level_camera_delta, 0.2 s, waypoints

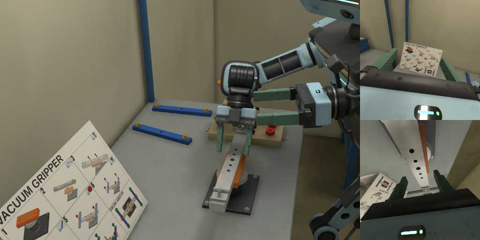R 119 671 1030, -16 85 -50, 95 0 -30, 68. L 139 388 742, -99 8 9, 10 9 99, 110. Base. Camera 825, -2 48 88, 100 5 0

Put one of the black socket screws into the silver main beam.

R500478500500500500500 L500500500 B500500500
